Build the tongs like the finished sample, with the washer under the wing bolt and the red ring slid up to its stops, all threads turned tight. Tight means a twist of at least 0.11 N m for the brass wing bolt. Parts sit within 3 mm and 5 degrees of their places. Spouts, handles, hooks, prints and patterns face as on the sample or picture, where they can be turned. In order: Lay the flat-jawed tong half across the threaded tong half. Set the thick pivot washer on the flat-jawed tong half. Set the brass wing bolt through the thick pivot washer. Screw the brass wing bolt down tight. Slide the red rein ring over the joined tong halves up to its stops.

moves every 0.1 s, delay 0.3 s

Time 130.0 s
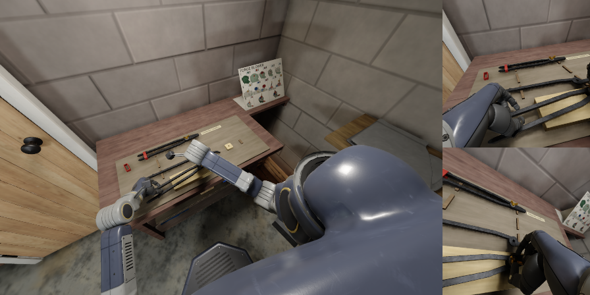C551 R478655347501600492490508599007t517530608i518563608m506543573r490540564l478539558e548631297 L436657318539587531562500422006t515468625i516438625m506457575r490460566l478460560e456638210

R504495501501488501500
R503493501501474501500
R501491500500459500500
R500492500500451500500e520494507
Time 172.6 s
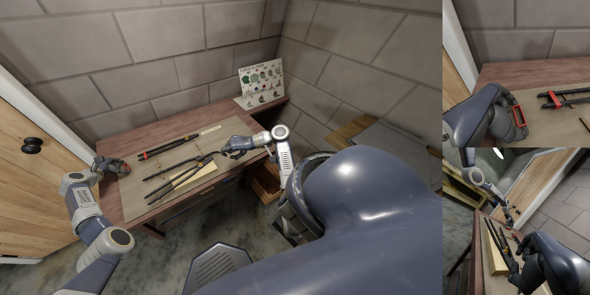C551 R511637345450587500413450500006t517532606i518562608m506543574r490540566l478539560e566634278 L383664348545581537563500423032t516488625i515425626m506457575r490460566l478460560e432620256

Lt501487498i502513497m500500497r500500497l500500498
Lt501481497i502517496l501500497
Lm500500497r500500497
Lt501481497i502518496m500500497r500500497l501499498
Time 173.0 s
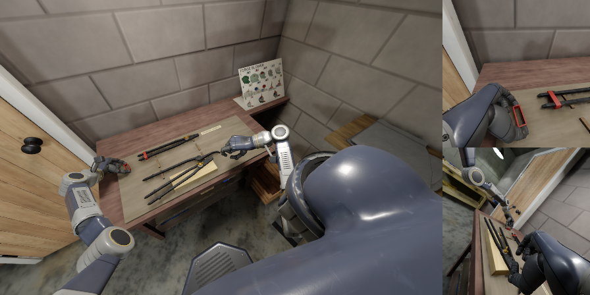C551 R511637345450587500413450500006t517532606i518562608m506543574r490540566l478539560e566634278 L383664348545581537563500423030t515487625i515428625m506457574r490460566l478460560e432620256

Lm500500497r500500497l501500498
Lm500500497r500500497l500500498
hold
Rt500498503i499503504 Lm500500497r500499497l500500498
Rt501490511i498515513
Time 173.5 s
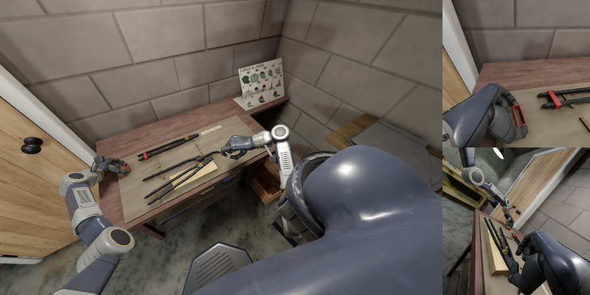C551 R511637345450587500413450500006t517532606i518562608m506543574r490540566l478539560e566634278 L383664348545581537563500423028t516486624i516429625m507457569r490460561l479460555e432620256

Rt501475517i496531516 Lm500500497l500499498
Rt499465513i498533510 Lm500499498r499499498l500499498
Rt500471506i500525502
Rt498482500i501512499
Rt498492498 Lm500499499r500498499l500499499
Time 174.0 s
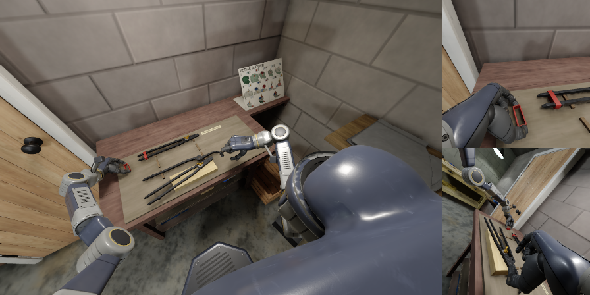C551 R511637345450587500413450500026t518520618i515580622m506543574r490540566l478539560e566634278 L383664348545581537563500423028t516486624i516429625m507457565r490459558l479460553e432620256

Ri500501500
R499500498t499505501i500498501
R491501495500503498500t499514501i500490501
R480502491499507496500t499516501i500488501
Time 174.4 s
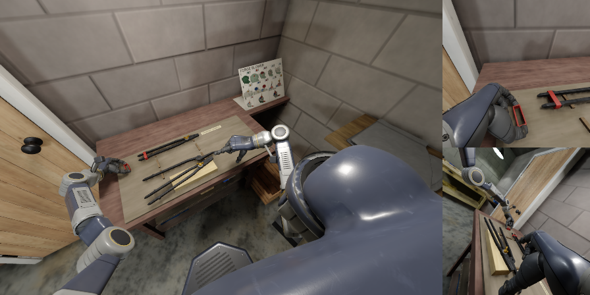C551 R511637345450587500413450500069t516490624i515605624m506543574r490540566l478539560e566634278 L383664348545581537563500423029t516486624i516429625m507455563r490458556l478459551e432620256

R467503486497511494500t500512500i500488500
R457504482496515492500t500504500i500496500
R452504480496517490500t500503500i500495500
R451504480496517490500t500505500
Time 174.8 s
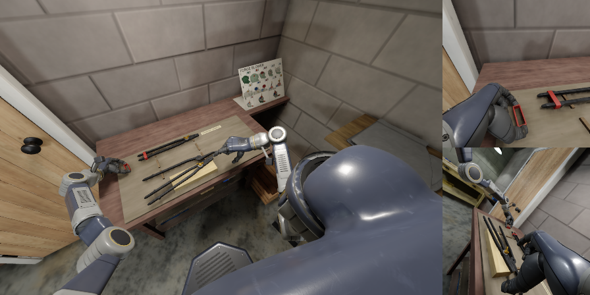C551 R507638343453588501412453504052t515502625i515595626m506543574r490540566l478539560e562635275 L383664348545581537563500423029t515486624i516429625m507455563r490457555l478458551e432620256

R451504480496517490500t500501500i500499500
R452505480496517490500t500502500i500497500
R456505482496517491500t500499500i500499500e516499520
R460505484496515492500i500499500
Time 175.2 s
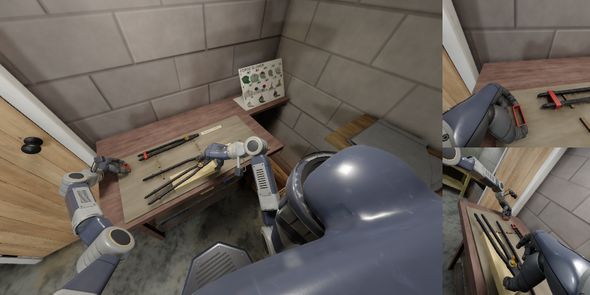C551 R488640336466594505410466529042t515508624i515587625m506543574r490540566l478539560e549638264 L383664348545581537563500423029t516486624i516429625m507455563r490457555l478458551e433620256

R462505485497514492500
R463504486497513493500
R464503486497513494500e480484560
R462505485497514494500e466480554
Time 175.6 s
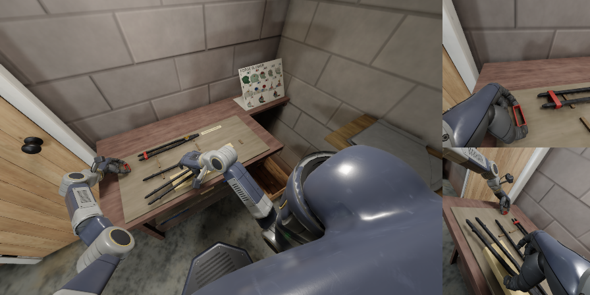C551 R468643328481598505416482551041t515509624i515586625m506543574r490540566l478539560e554637273 L383664348545581537563500423029t516486624i516429625m507455563r490457555l478458551e433620256

R458507484496514493500e452479544
R464511485497512494500e454486521
R479520489498507497500e476498499
R494526494499503499500
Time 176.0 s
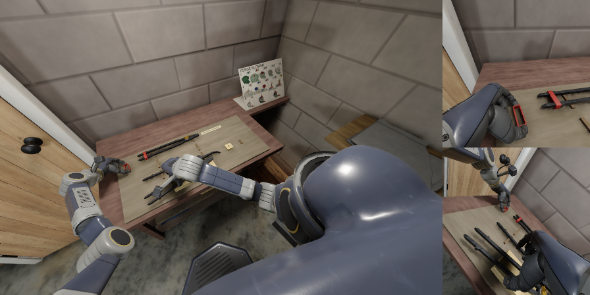C551 R452645321494600503427493568041t515508624i515586625m506543574r490540566l478539560e546630299 L383664348545581537563500423029t516486624i516429625m507455563r490457555l478458551e433620256

R501523498
R502515500
R501506500
hold
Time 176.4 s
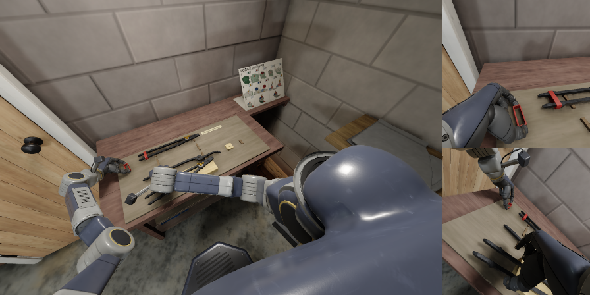C551 R442653317500600500435500576041t515508624i515586625m506543574r490540566l478539560e534627303 L383664348546581537563500423029t516486624i516429625m507455563r490457555l478458551e433620256

Lt502482497
hold
Rt500507500i500492500
Rt500501500i500498500
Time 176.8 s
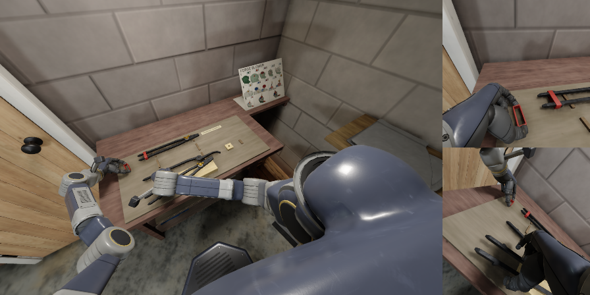C551 R442657317500600500435500576041t515508624i515586625m506543574r490540566l478539560e535629301 L383664348546581537563500423029t516486624i516429625m507455563r490457555l478458551e433620256

Rt500506500i500494500m500500499r500501499l501500499
Rt500503500i500495500m500501500r500500501l501500500
Rm500500501r500500501
Rt500503500i500496500m500500501
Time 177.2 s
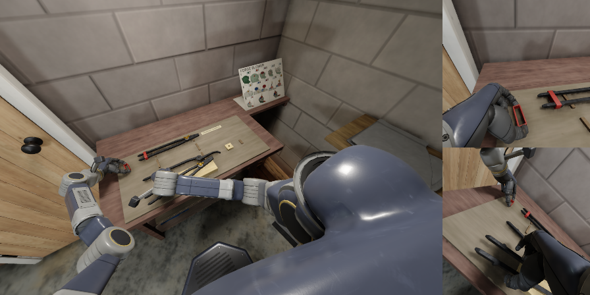C551 R442657317500600500435500576035t515512625i515581625m506543574r490540566l478539560e535629301 L383664348545581537563500423029t516486624i516429625m507455563r490457555l478458551e433620256

Rt500504500
Rt500504500
Ri500496499m500500499
Rt501507499i501491499m500500497r500501498l500500498
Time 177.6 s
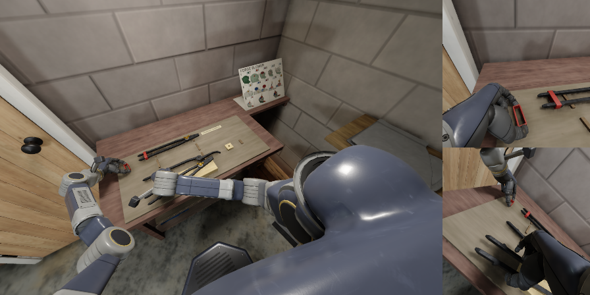C551 R442657317500600500435500576030t515515624i515576625m506544575r490540566l479539560e535629301 L383664348545581537563500423029t516486624i516429625m507455563r490457555l478458551e433620256

Rt500501500i500501500m499500500r500501500l500500499
Rm500500501l500500501
Rr500500501l500500501
hold
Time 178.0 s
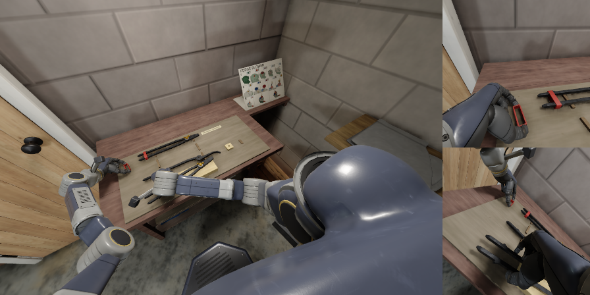C551 R442657317500600500435500576023t515519624i515571625m506544573r490540566l479539559e535629301 L383664348545581537563500423029t516486624i516429625m507455563r490457555l478458551e433620256

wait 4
R501500500
hold
hold
hold
Rt500495500i500505500
hold
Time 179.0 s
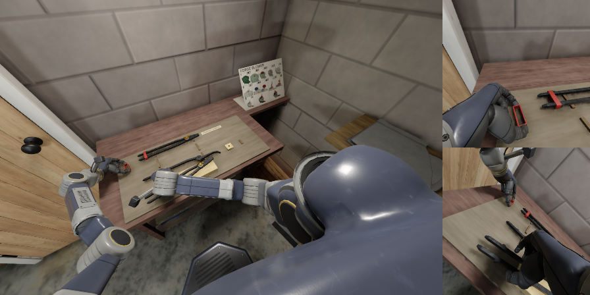C551 R442657317500600500435500576025t515519625i515575625m506543574r490541566l479539560e535629301 L383664348545581537563500423029t516486624i516429625m507455563r490457555l478458551e433620256

hold
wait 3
R501491499
R501482499
R501477499
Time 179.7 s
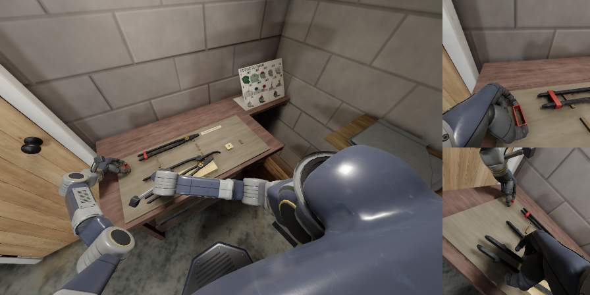C551 R442657317500600500435500576032t515514625i515580625m506544574r490541566l479539560e535629301 L383664348545581537563500423029t516486624i516429625m507455563r490457555l478458551e433620256

R502476499
R501480499
R501486499
R501492499
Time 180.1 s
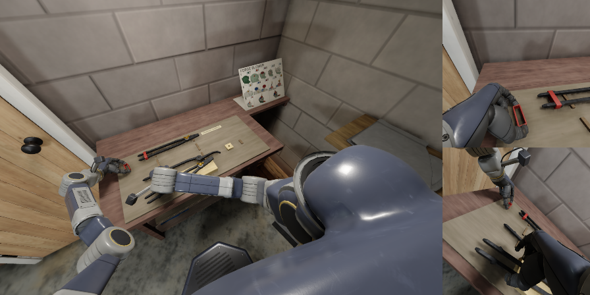C551 R442651317500600500435500576032t515514625i515580625m506544574r490541566l479539560e534627303 L383664348545581537563500423029t516486624i516429625m507455563r490457555l478458551e433620256

hold
hold
hold
hold
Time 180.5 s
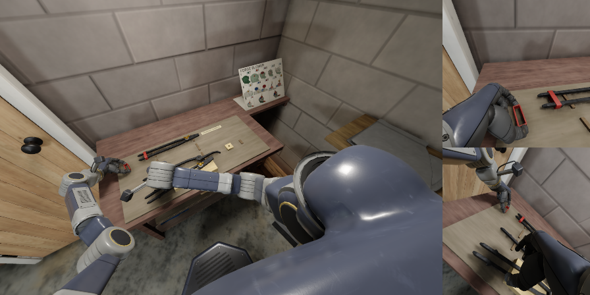C551 R443645317500600500435500576032t515514625i515580625m506544574r490541566l479539560e532626305 L383664348545581537563500423029t516486624i516429625m507455563r490457555l478458551e433620256

R512499504501497502500e516504497
R525498509502493505500e533511488
R538496512503490507500e544522465
R546495515505488508500e539528433
R550494517506486509500e524524413
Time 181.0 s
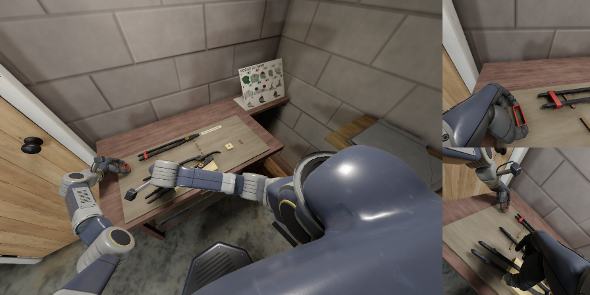C551 R446645319498600501433498574032t515514625i515580625m506544574r490541566l479539560e535626305 L383664348546581537563500423029t516486624i516429625m507455563r490457555l478458551e433620256

R551494518506486509500e504513414
R551495519506486509500
R551496520506486509500
R551496519506485509500
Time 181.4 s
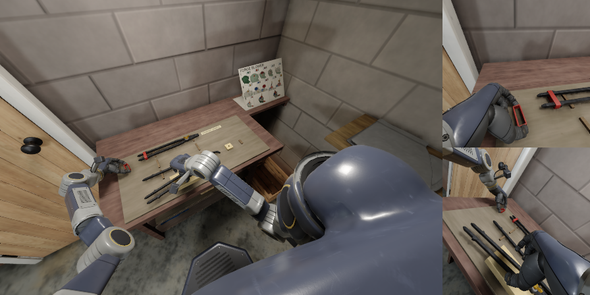C551 R465642326484598506421483560032t515514625i515580625m506544574r490541566l479539560e550637278 L383664348545581537563500423029t516486624i516429625m507455563r490457555l478458551e432620256

R551496519506485509500
R550496518506486509500
R548495517506486508500
R542495515505487507500
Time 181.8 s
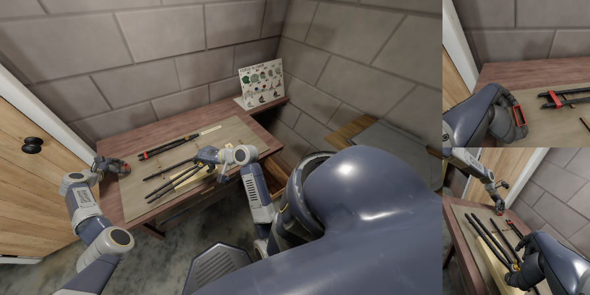C551 R486640335468594509415467540032t515514625i515580625m506544574r490541566l479539560e544637258 L383664348546581537563500423029t516486624i516429625m507455563r490457555l478458551e433620256

R534496513504490506500
R526497509502493505500e519498519
R518497505501495503500
R510498502501497501500
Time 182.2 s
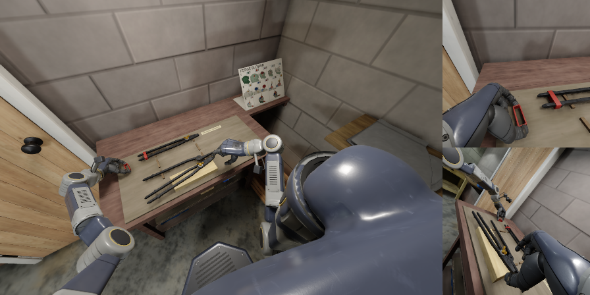C551 R505638343455589510414454520032t515514625i515580625m506544574r490541566l479539560e548638266 L383664348545581537563500423029t516486624i516429625m507455563r490457555l478458551e432620256

hold
hold
R499500499500500500500
L500497499
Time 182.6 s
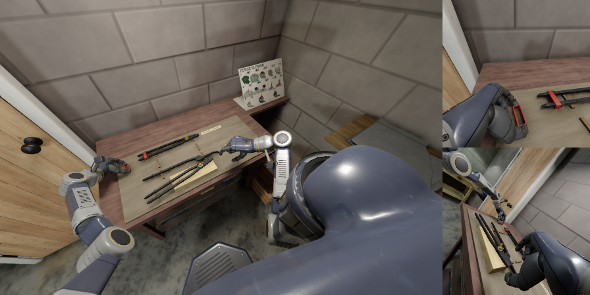C551 R512637345451586508415450514032t515514625i515580625m506544574r490541566l479539560e553637272 L383664348545581537563500423029t516486624i516429625m507455563r490457555l478458551e432620256

L500487499
L501474499
L501460497
L504453494499500502500
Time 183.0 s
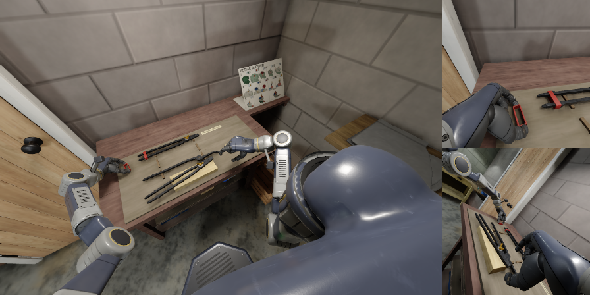C551 R511637345450586508415450514032t515514625i515580625m506544574r490541566l479539560e554637272 L383663348546581537563500423029t516486624i516429625m507455563r490457555l478458551e432620256

L514462484492500511500e514505499
L525478474484500520500
L531490468480500524500
L533497465478500526500
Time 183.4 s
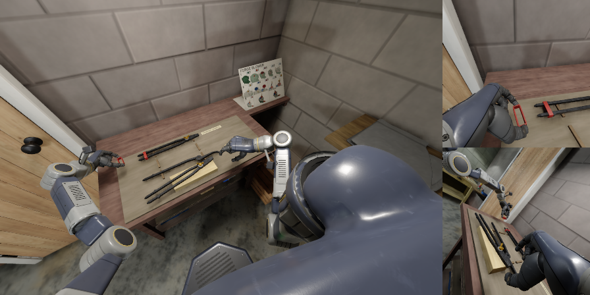C551 R511637345451587508415450514032t515514625i515580625m506544574r490541566l479539560e554637272 L384646346542583536564501423029t516486624i516429625m507455563r490457555l478458551e434620256

L533500464478500526500t500482497
L533500465478501526500
L533501465477501527500
L533502464477500527500
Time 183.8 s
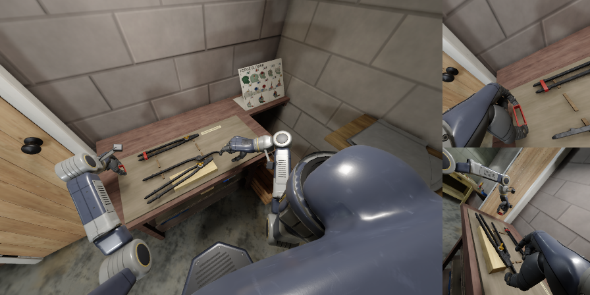C551 R511637345450586508415450514032t515514625i515580625m506544574r490541566l479539560e553637272 L396643332508599508564501423029t516486624i516429625m507455563r490457555l478458551e444627250

L533503464478500526500
L532504464478500526500
L530509466478500526500
L526515470480500524500
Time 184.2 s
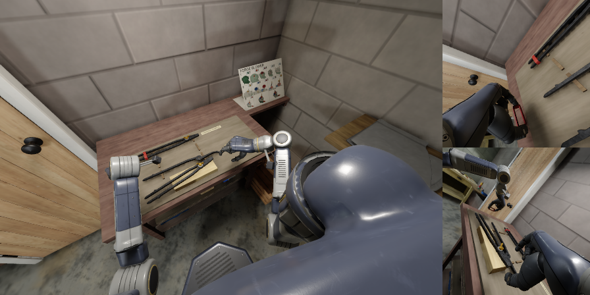C551 R511637345451587508415450514032t515514625i515580625m506544574r490541566l479539560e553637272 L409643315469592476564501423029t516486624i516429625m507455563r490457555l478458551e451632240

L516525480487500515500
L507532491
L502529497
L500521499
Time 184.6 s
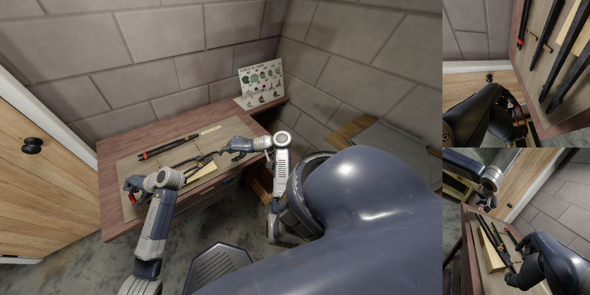C551 R511637346450586508415450514032t515514625i515580625m506544574r490541566l479539560e553637272 L420647301440565453563501423029t516486624i516429625m507455563r490457555l478458551e454635233

L500511499
hold
hold
hold
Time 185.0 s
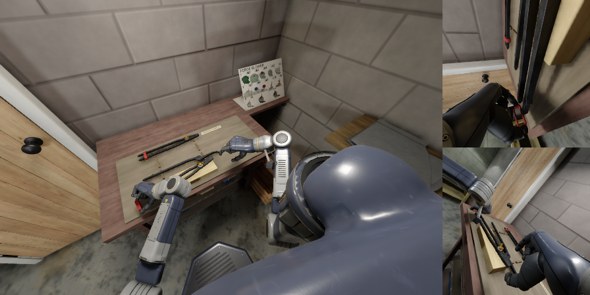C551 R511637346451587508415450514032t515514625i515580625m506544574r490541566l479539560e553637272 L421658300440563451563501423029t516486624i516429625m507455563r490457555l478458551e454636229

hold
L503500502499500501500
L507500505499499502500
L508500507499499502500
L508500507499500501500
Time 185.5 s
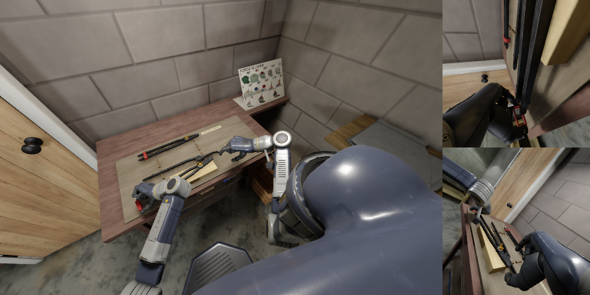C551 R511637346451586508415450514032t515514625i515580625m506544574r490541566l479539560e553637272 L421659300440563451563500423029t516486624i516429625m507455563r490457555l478458551e454636229

L509500506499500501500
L509500506
L508500506
L507500505
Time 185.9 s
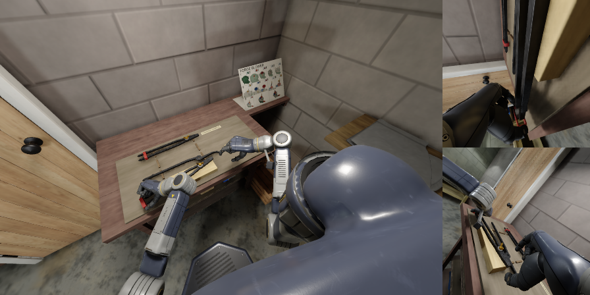C551 R511637345451586508415450514032t515514625i515580625m506544574r490541566l479539560e553637272 L425659304438560449564501423029t516486624i516429625m507455563r490457555l478458551e455635233

hold
L501499500
hold
hold
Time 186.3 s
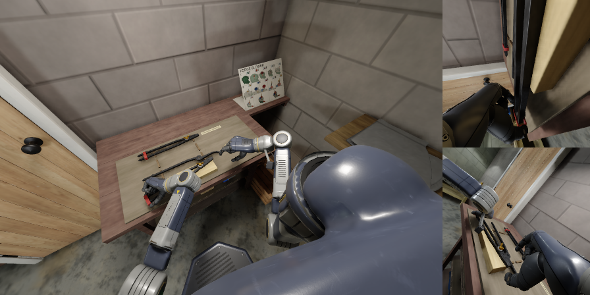C551 R511637345450586508415450514032t515514625i515580625m506544574r490541566l479539560e553637272 L428659306438560449564501423029t516486624i516429625m507455563r490457555l478458551e456634237

hold
hold
Lt502482497
L499499498
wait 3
L504499503
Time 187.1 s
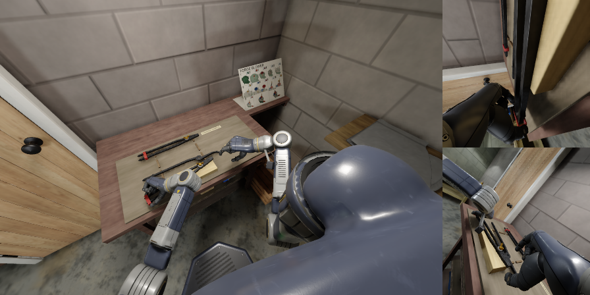C551 R511637345450586508415450514032t515514625i515580625m506544574r490541566l479539560e553637272 L428659306438560449564501423029t516486624i516429625m507455563r490457555l478458551e456634237

L508498506
L510499507
L510499507
L509499507
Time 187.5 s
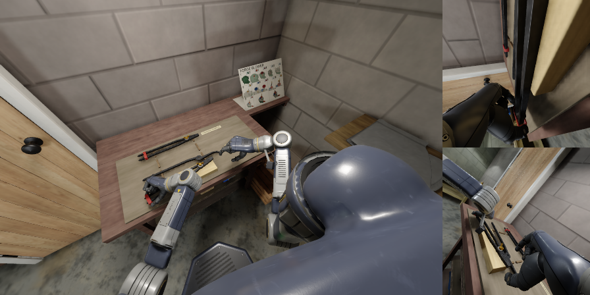C551 R511637346451586508415450514032t515514625i515580625m506544574r490541566l479539560e553637272 L429659308438560449564501423029t517486624i516429625m507455563r490457555l478458551e456633238

L508499506
hold
L501500500
hold
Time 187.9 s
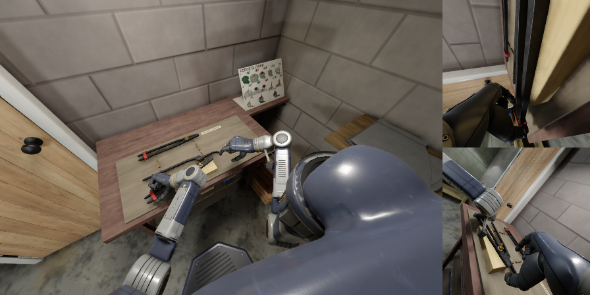C551 R511637345450586508415450514032t515514625i515580625m506544574r490541566l479539560e553637272 L433658311438560449564501423029t517486624i516429625m507455563r490457555l478458551e458632242

hold
L500499499
hold
hold
Lt500491499i501509498
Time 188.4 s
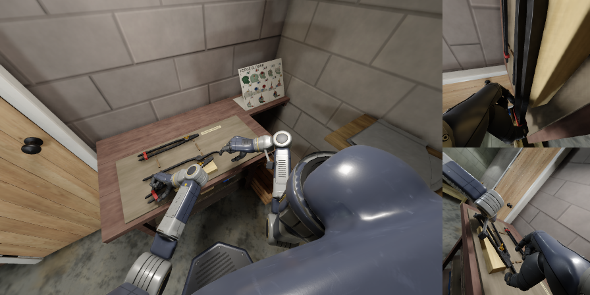C551 R511637345450586508415450514032t515514625i515580625m506544574r490541566l479539560e553637272 L434659312438560449564501423029t517486624i516429625m507455563r490457555l478458551e458631243

Lt499500500i500501500
Lt500501500i500498500
Lt500502500i500497500
Lt500503500i500497500
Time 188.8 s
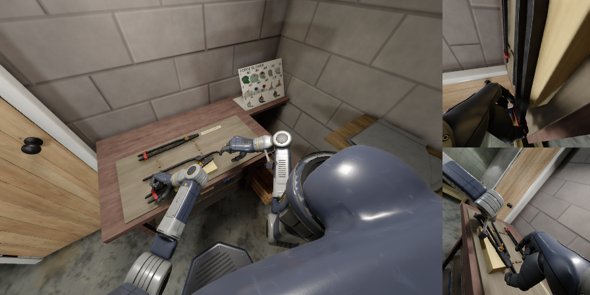C551 R511637345450586508415450514032t515514625i515580625m506544574r490541566l479539560e553637272 L434659312438560449564501423029t516486624i516429625m507455563r490457555l478458551e458631243

Lt500507500i500490500m500501503r500501502l500501501
Lt500505500i500490500m500501507r500504504l501503503
Lt499501500m500502507r500501505l500501504
Lm500500506r500501503l500501503
